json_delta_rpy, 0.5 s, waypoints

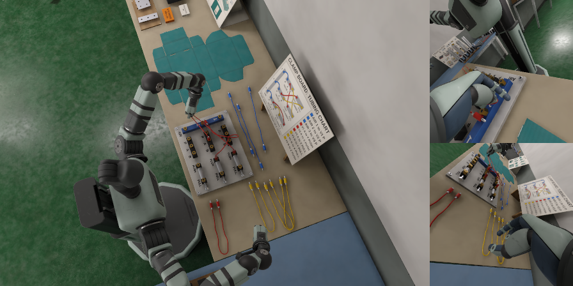R 463 -317 986, 0 1 -100, 44 90 1, 13, tips 13 22 105, 13 58 106, 5 36 63, -8 34 55. L 368 368 880, -24 7 -97, 45 89 -5, 0, tips -10 -52 94, 16 -33 101, 5 -45 58, -9 -36 47. Base. Camera 317 -376 2408, 8 33 -94, 94 -34 -4

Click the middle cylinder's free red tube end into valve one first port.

{"right": {"position": {"x": -0.9, "y": 3.4, "z": 1.6}, "rotation": {"roll": -0.1, "pitch": 0.0, "yaw": 0.0}, "thumb": {"thumb_x": -0.1, "thumb_y": -0.1, "thumb_z": 0.0}, "index": {"index_x": -0.1, "index_y": -0.4, "index_z": -0.1}, "middle": {"middle_x": 0.0, "middle_y": 0.0, "middle_z": 0.1}, "ring": {"ring_x": 0.0, "ring_y": 0.0, "ring_z": 0.1}}, "left": {"position": {"x": 15.9, "y": -43.9, "z": 4.2}, "rotation": {"roll": 0.6, "pitch": 0.2, "yaw": 0.9}, "grip": 0.19, "thumb": {"thumb_x": 22.1, "thumb_y": 34.2, "thumb_z": 9.6}, "index": {"index_x": -3.4, "index_y": -23.3, "index_z": 4.6}, "middle": {"middle_x": 0.0, "middle_y": 6.9, "middle_z": 4.6}, "ring": {"ring_x": 0.6, "ring_y": 2.3, "ring_z": 7.7}}, "base": {"forward": -0.2, "left": 0.6, "turn_left": 0.1}}
